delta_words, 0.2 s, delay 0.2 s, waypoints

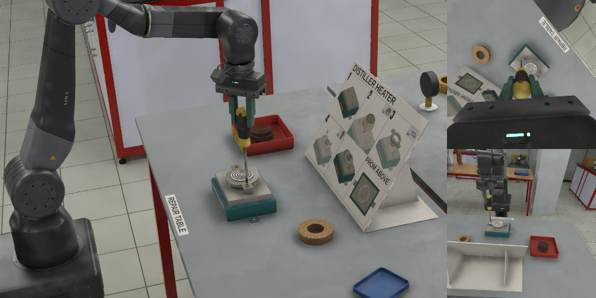R -9 752 1599, -1 100 0, -87 -1 49, 31. Base. Camera 1007, -3 46 89, 100 7 0

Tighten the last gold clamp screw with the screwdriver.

R right 1 ccw 53 close 31 B500500500
